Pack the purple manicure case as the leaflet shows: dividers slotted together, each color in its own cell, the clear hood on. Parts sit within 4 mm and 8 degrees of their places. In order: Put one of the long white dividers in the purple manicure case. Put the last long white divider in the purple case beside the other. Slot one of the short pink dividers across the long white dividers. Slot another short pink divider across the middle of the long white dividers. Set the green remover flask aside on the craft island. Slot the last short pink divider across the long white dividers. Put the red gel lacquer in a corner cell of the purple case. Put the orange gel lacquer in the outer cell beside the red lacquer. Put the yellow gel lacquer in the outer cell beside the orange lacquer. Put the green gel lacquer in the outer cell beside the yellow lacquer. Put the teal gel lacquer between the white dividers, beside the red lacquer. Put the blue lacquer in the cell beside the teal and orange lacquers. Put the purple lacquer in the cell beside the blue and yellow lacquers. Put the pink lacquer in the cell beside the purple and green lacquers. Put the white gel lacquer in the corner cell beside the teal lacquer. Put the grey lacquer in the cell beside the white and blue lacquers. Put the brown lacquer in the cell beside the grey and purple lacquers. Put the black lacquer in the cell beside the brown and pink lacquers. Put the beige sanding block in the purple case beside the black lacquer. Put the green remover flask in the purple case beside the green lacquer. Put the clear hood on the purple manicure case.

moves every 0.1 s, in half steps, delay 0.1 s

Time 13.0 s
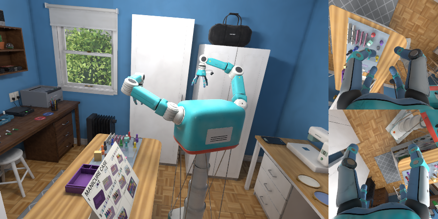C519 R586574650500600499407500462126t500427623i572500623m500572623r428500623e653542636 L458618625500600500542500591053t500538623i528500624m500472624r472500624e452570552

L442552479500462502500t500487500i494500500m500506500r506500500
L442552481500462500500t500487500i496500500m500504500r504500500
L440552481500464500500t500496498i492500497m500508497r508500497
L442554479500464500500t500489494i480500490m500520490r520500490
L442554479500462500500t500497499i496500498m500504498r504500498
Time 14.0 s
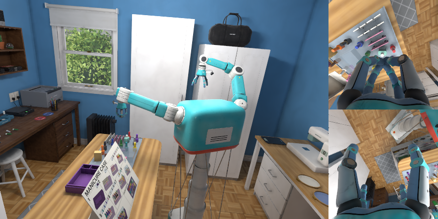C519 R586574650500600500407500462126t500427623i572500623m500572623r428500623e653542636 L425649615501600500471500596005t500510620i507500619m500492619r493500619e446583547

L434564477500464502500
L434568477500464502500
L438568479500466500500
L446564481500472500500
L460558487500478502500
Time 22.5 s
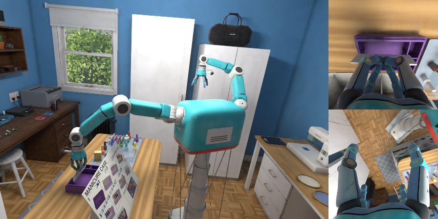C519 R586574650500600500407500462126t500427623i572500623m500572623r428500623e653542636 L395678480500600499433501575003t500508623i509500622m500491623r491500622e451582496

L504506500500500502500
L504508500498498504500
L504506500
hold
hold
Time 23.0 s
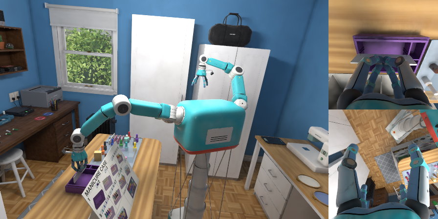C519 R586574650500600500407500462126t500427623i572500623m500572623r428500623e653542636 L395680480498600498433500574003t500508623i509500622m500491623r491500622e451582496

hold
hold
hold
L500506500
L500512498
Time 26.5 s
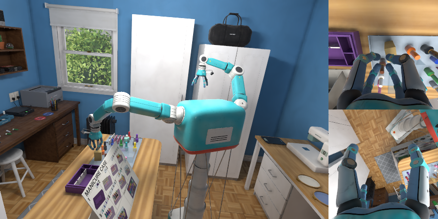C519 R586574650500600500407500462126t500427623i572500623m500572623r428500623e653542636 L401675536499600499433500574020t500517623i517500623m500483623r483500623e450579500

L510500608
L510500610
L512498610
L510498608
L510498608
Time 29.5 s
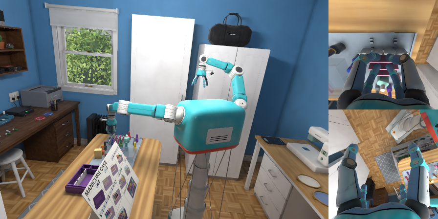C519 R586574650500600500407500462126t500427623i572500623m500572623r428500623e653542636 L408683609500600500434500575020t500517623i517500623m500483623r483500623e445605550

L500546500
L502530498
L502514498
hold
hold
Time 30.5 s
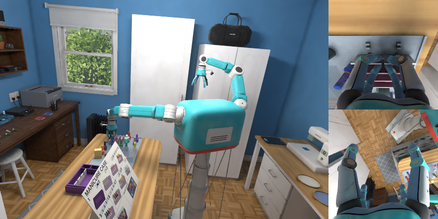C519 R586574650500600500407500462126t500427623i572500623m500572623r428500623e653542636 L408692609500600500434500575013t500513623i514500623m500486623r486500623e447611553

Lt500495500i494500500m500505500r506500500
Lt500499500i494500500m500505500r506500500
Lt500499499i497500498m500502499r504500498
Lt500494496i491500494m500508495r510500494
Lt500489494i486500491m500514491r515500490
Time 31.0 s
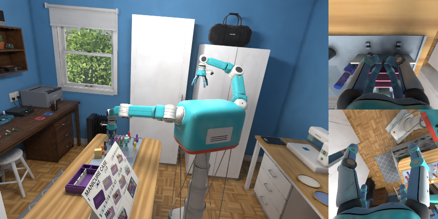C519 R586574650500600500407500462126t500427623i572500623m500572623r428500623e653542636 L408692609500600500434500575008t500510623i510500624m500489624r490500624e447611553

Lt500488493i483500489m500516490r517500489
L500490498t500489494i484500490
L500480498
L500460496i485500491
L500436490
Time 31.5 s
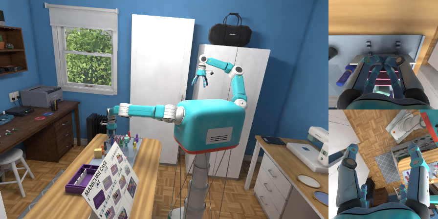C519 R586574650500600500407500462126t500427623i572500623m500572623r428500623e653542636 L408688608500600500434500575004t500508622i508500623m500491622r491500623e446609552

L501422474
L501422454
L499434432
L498452412
L500468400
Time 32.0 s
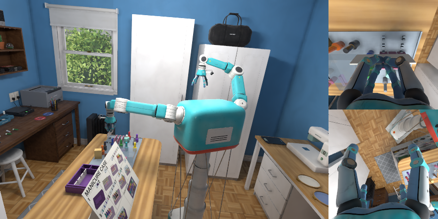C519 R586574650500600499407500462126t500427623i572500623m500572623r428500623e653542636 L407672597500600500434500575004t500508622i508500623m500491622r491500623e443597539

L500480396
L498490392
L498496390
L500496390
L500496392
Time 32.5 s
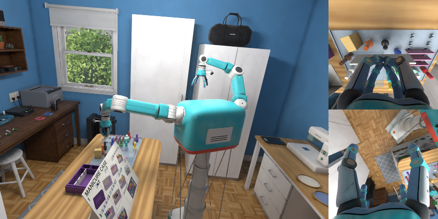C519 R586574650500600499407500462126t500427623i572500623m500572623r428500623e653542636 L407669568500600500434500575004t500508622i508500623m500491622r491500623e444587515

L498496392
L498498390
L498498388
L498496390500502500500e531472453
L500496390
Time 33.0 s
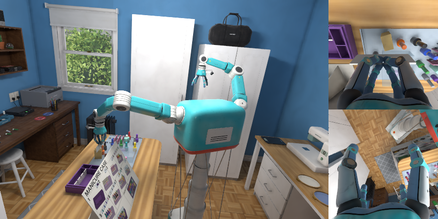C519 R586574650500600500407500462126t500427623i572500623m500572623r428500623e653542636 L406669538500600500434500575004t500508622i508500623m500491622r491500623e452577499

L500496392
L498498390
L498498392
L498498392
L498500392
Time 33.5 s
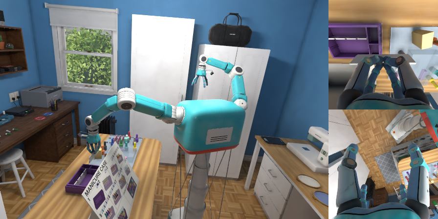C519 R586574650500600500407500462126t500427623i572500623m500572623r428500623e653542636 L405669508500600500434500575004t500508622i508500623m500491622r491500623e459571489

L500508398
L500516402
L498526416
L499538438500500498500i485501491m500514492r516501490
L499540460i485501491r516501490
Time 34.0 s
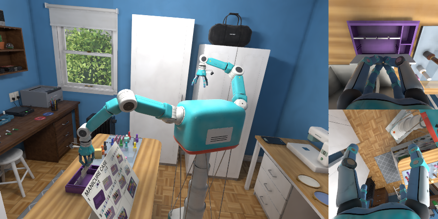C519 R586574650500600500407500462126t500427623i572500623m500572623r428500623e653542636 L404674483500600500434500575004t500508622i508500623m500491622r491500623e461572487

L500530482i485501491r516501490
L500516494500500502500i485501491r516501490
Li485501491r516501490
L500500500i485501491r516501490
Li485502491r516502490
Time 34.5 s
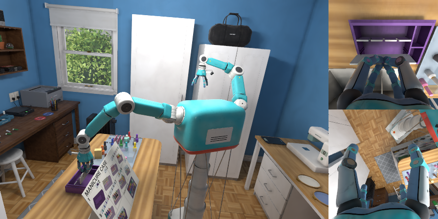C519 R586574650500600500407500462126t500427623i572500623m500572623r428500623e653542636 L404680479500600500434500575004t500508622i508500623m500491622r491500623e457577490

L500498500i485502491r516502490
Li485502491r516502490
Li485502491r516502490
Li485502491r516502490
Li485502492r516502490
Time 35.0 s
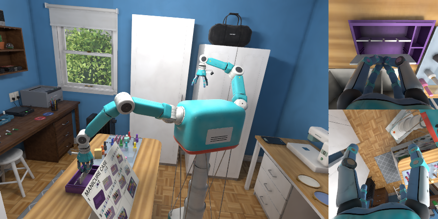C519 R586574650500600500407500462126t500427623i572500623m500572623r428500623e653542636 L404680479500600500434500575004t500508622i508500623m500491622r491500623e457577490

Lt500489494i485502492r516502490
Li485502491r516502490
L502500502i485502491r516502490
Li485502491r516502490
Li485502491r516502490
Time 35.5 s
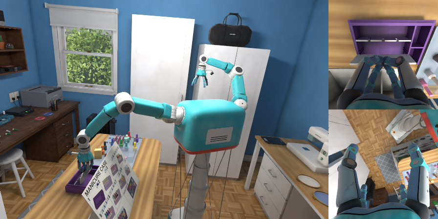C519 R586574650500600500407500462126t500427623i572500623m500572623r428500623e653542636 L404680480500600500434500575004t500508623i508500623m500491622r491500623e457577490

Li485502491r516502490
Li485502491r516502490
Li485502491r516502490
L500504500502502502500i485502491r516502490
L500512500i485502491r516502490e490506512
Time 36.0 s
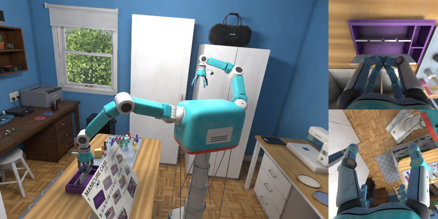C519 R586574650500600500407500462126t500427623i572500623m500572623r428500623e653542636 L404680480500600500434499575004t500508623i508500623m500491622r491500623e457577490

L500518500i485502491r516502490e484510520
L500524498500502500500i485502491r516502490
L500532500i485502491r516502490
L500538500i485502491r516502490
L500532498i485502491r516502490
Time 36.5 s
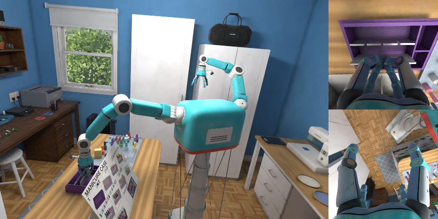C519 R586574650500600500407500462126t500427623i572500623m500572623r428500623e653542636 L404688480499600501435499576004t500508623i508500623m500491622r491500623e453580494

L500520500500500502500i485502491r516502490
L500508500i485502491r516502490
Li485502491r516502490
Li485502491r516502490
Li485502491r516502490
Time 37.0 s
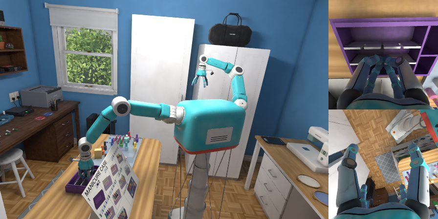C519 R586574650500600500407500462126t500427623i572500623m500572623r428500623e653542636 L405692480498600501435498576004t500508623i508500623m500491622r491500623e450584498

Lt500492495i489502494m500511494r512502493
Lt500497498i496501498m500504498r504501498
Lt500501500i501500500m500499500r499500500
L500496500t500502500i502500500m500498500r498500500
L500492500t500503500i503500500m500497500r497500500
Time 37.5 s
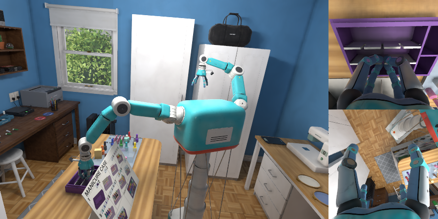C519 R586574650500600500407500462126t500427623i572500623m500572623r428500623e653542636 L405692480498600501435498576007t500510623i510500623m500489623r489500624e450584498

L500484500t500504500i504500500m500496500r496500500
L500470500t500506500i507500500m500493500r494500500
L502450512i505500500m500494500e522462480
L505436530m500497500
L505436558
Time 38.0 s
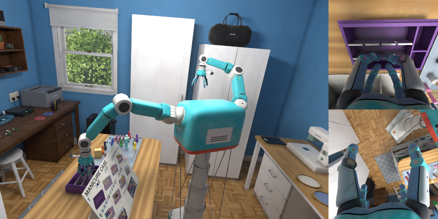C519 R586574650500600500407500462126t500427623i572500623m500572623r428500623e653542636 L405685481499600501435498576020t500516623i516500623m500482623r484500623e453580494

L506450584i501500500
L508472596500500498500
L508484602
L508492606
L508496608500498500500
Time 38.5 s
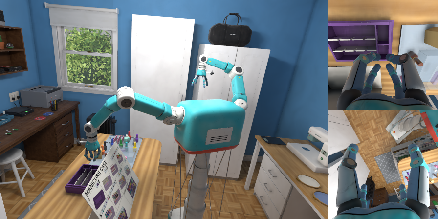C519 R586574650500600500407500462126t500427623i572500623m500572623r428500623e653542636 L407675505499600501435499576021t500517623i517500623m500482623r483500623e458570493

L508498610
L508498610
L508498610
L510500610
L510500610
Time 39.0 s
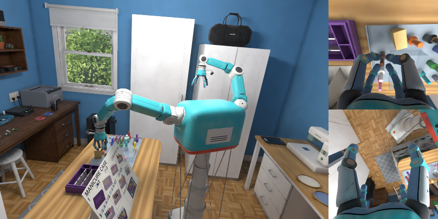C519 R586574650500600500407500462126t500427623i572500623m500572623r428500623e653542635 L409675536499600501435499576021t500517623i517500623m500482623r483500623e453574498

L508498610498498500500
L508498608
L510498608e473548551
L510498608e475546561
L508498610
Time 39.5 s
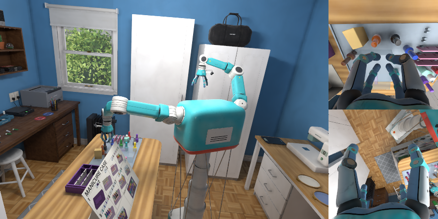C519 R586574650500600500407500462126t500427623i572500623m500572623r428500623e653542636 L412675566499600500434500575021t500517623i517500623m500482623r482500623e446587508

L508500608
L508500606
L510502604
L510502598
L508504584
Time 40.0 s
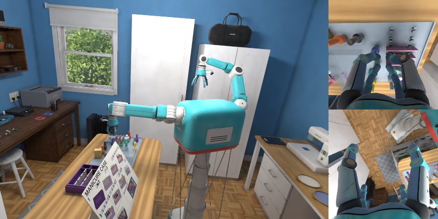C519 R586574650500600500407500462126t500427623i572500623m500572623r428500623e653542636 L414675595500600500434500575021t500517623i517500623m500482623r482500623e442600528

L505508566
L505512540
L502512516
L500506504
hold
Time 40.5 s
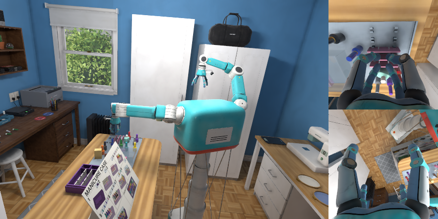C519 R586574650500600500407500462126t500427623i572500623m500572623r428500623e653542636 L415678608500600500434500575021t500517623i517500623m500482623r482500623e443606543

hold
hold
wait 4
L500496496
hold
hold
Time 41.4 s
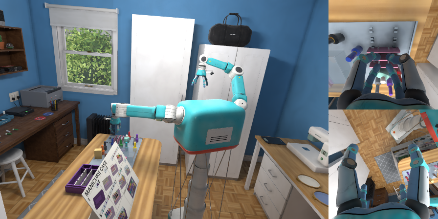C519 R586574650500600500407500462126t500427623i572500623m500572623r428500623e653542636 L415679608499600500434500575021t500517623i517500623m500482623r482500623e444606543

hold
L502510500
L502526500
L500546498
L498554498
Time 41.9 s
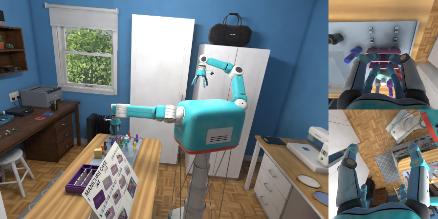C519 R586574650500600500407500462126t500427623i572500623m500572623r428500623e653542636 L415683608500600500434500575021t500517623i517500623m500482623r482500623e444609544

L500546498
L502530498500500500500
L502514498
L500502498
hold
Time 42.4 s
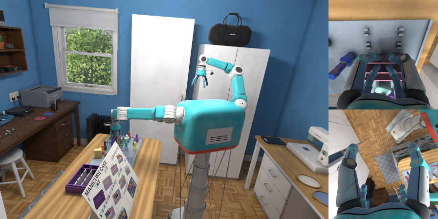C519 R586574650500600500407500462126t500427623i572500623m500572623r428500623e653542636 L416692608500600500434500575021t500517623i517500623m500482623r482500623e445614546

hold
Lt500497500i496500500m500503500r505500499
Lt500496500i495500500m500504500r506500499
Lt500496500i495500500m500504500r505500500
Lt500496500i495500500m500504500r505500500
Lt500496500i495500500m500504500r505500500
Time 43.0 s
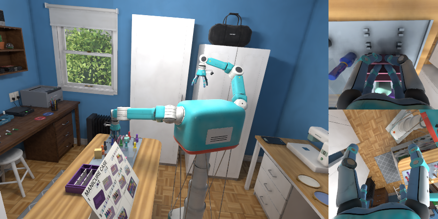C519 R586574650500600500407500462126t500427623i572500623m500572623r428500623e653542636 L415692608500600500434500575014t500513623i513500623m500486623r487500623e445614546

Lt500496500i495500500m500505500r505500500
Lt500499500i494500499m500505500r500500499
Li498500499m500501500r502500499
Lt500495497i492500495m500506496r509500495
Lt500491495i486500492m500512493r515500492
L502496498t500488493i483500489m500516490r518500489
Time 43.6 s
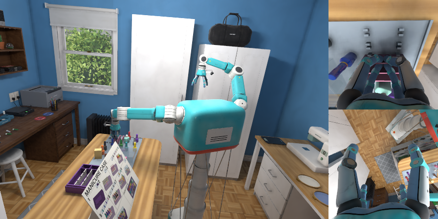C519 R586574650500600500407500462126t500427623i572500623m500572623r428500623e653542636 L415692608500600500434500575007t500510623i509500623m500490623r490500623e445614546

L502486498r517500490
L500470498500498500500
L500446496500494500500t500490495m500514492
L500426492500486500500
L497416476500480498500
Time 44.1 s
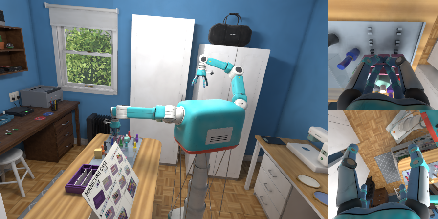C519 R586574650500600500407500462126t500427623i572500623m500572623r428500623e653542636 L415684607500600500432500573004t500509622i508500623m500491622r491500623e444610544

L495416458500474498500
L493436432498470498500
L490458410498468498500
L490480398498466498500
L490492396500464498500
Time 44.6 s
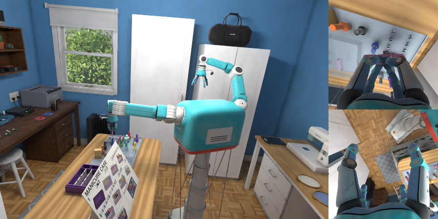C519 R586574650500600499407500462126t500427623i572500623m500572623r428500623e653542636 L413668588501600499413502549004t500509622i508500623m500491622r491500623e442596524

L488496396498464498500
L488496398498464498500
L488498400498464498500
L490498402498464498500
L490496404498464500500
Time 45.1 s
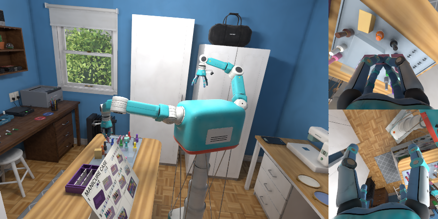C519 R586574650500600500407500462126t500427623i572500623m500572623r428500623e653542636 L409668560504600498401504517004t500509622i508500623m500491622r491500623e447585507

L488496404498464500500
L488496404498464498500
L490496402500464498500
L488496402500464498500
L488496400498464498500
